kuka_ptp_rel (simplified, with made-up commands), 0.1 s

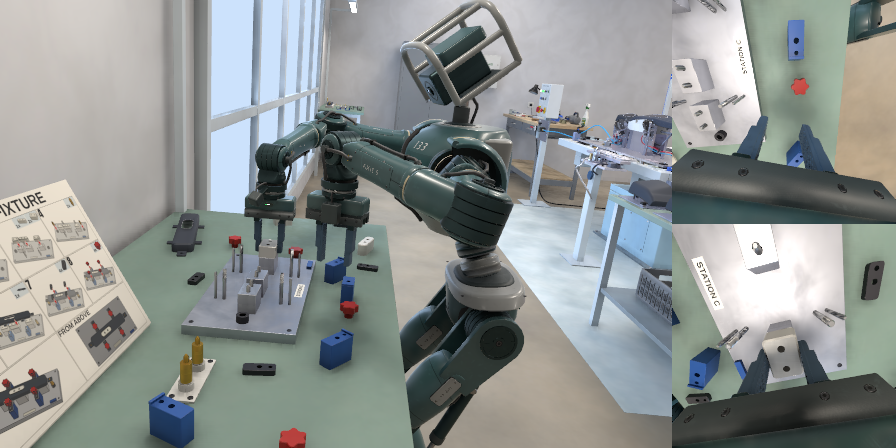R joints 99 -9 -102 67 -76 81 -16, 452 119 79, 0 0 -100, 100 0 0, 39. L joints 126 86 -112 136 102 -98 -59, 291 324 140, 0 0 -100, -95 31 0, 45. Torso joints 358. Base. Camera 259 1290 482, 3 -96 -28, -100 -5 7

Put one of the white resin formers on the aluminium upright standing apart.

R: PTP_REL {A1 -0.02, A2 -0.06, A3 -0.04, A4 -0.08, A5 0.03, A6 0.09, A7 0.01}
R: GRIP(52.4)
